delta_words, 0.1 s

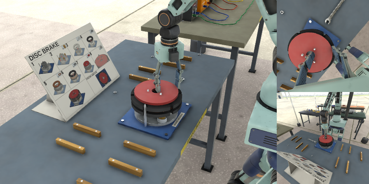R 101 627 1035, 0 100 1, 94 0 35, 72. Base. Camera 758, -1 53 84, 100 3 0

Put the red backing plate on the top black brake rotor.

R down 4 tipaway 0 close 9
